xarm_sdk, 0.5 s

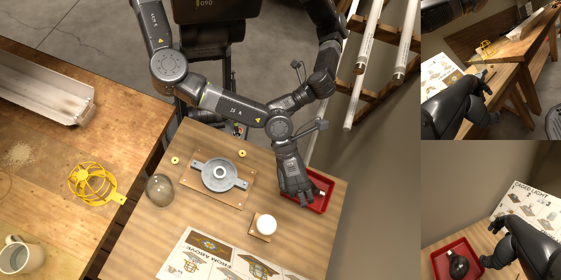R 633 153 153, 18 38 -91, 98 -9 16, 60, tips 16 9 124, 24 85 125, 6 84 125, -10 41 66, -21 39 60. L 347 122 58, -6 -35 -94, -36 88 -31, 27, tips 15 -18 124, 16 -76 125, 6 -44 74, -10 -40 66, -22 -39 60. Base. Camera 789 -173 947, -39 10 -91, 16 99 4
right.set_servo_cartesian([633.2, 153.5, 152.7, 170.3, -22.7, 88.8])
right.set_gripper_position(534)
right.move_thumb(15.5, 9.2, 124.4)
right.move_index(24.3, 84.7, 125.1)
right.move_middle(6.2, 84.3, 125.2)
right.move_ring(-9.7, 40.6, 65.8)
right.move_little(-21.4, 38.9, 59.6)
left.set_servo_cartesian([346.9, 121.9, 58.4, -161.8, -10.1, -161.0])
left.set_gripper_position(241)
left.move_thumb(15.2, -17.5, 124.2)
left.move_index(15.5, -75.8, 125.5)
left.move_middle(6.3, -43.6, 74.1)
left.move_ring(-9.9, -40.0, 66.1)
left.move_little(-21.5, -38.8, 59.7)
base.move(0.0, 0.0, 0.0)

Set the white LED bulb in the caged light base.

right.set_servo_cartesian([685.6, 79.7, 151.7, 161.9, -7.3, 104.5])
right.move_thumb(15.5, 8.9, 124.4)
right.move_index(24.3, 84.5, 125.1)
right.move_middle(6.2, 85.1, 125.8)
right.move_ring(-9.7, 40.7, 66.0)
right.move_little(-20.7, 38.8, 59.0)
left.set_servo_cartesian([346.7, 122.2, 58.5, -161.9, -10.0, -161.0])
left.set_gripper_position(243)
left.move_index(15.9, -75.7, 125.4)
left.move_middle(6.3, -44.0, 74.2)
left.move_ring(-10.0, -40.1, 66.2)
left.move_little(-21.0, -38.8, 59.1)
